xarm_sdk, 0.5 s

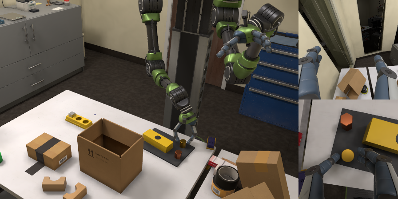R 516 216 787, 41 5 -91, 14 -99 0, 41, tips 0 -29 146, 12 28 147, -12 29 146. L 739 427 1397, 98 12 -16, 6 -93 -37, 126, tips 0 75 145, 12 -74 147, -12 -74 147. Camera 1649 522 1719, -78 -35 -52, -44 90 5
right.set_servo_cartesian([516.2, 216.0, 787.4, 179.7, -24.6, 8.2])
right.set_gripper_position(275)
right.move_thumb(0.0, -29.5, 145.7)
right.move_index(11.5, 28.3, 146.7)
right.move_middle(-11.5, 28.6, 146.2)
left.set_servo_cartesian([739.4, 427.0, 1397.2, -113.8, -66.2, -60.9])
left.set_gripper_position(850)
left.move_thumb(0.0, 75.2, 145.4)
left.move_index(11.5, -74.1, 146.5)
left.move_middle(-11.5, -74.1, 146.5)

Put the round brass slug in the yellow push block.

right.set_servo_cartesian([515.7, 215.9, 781.7, 179.8, -24.6, 8.2])
right.set_gripper_position(235)
right.move_thumb(0.0, -24.5, 145.7)
right.move_index(11.5, 24.3, 146.7)
right.move_middle(-11.5, 25.6, 147.2)
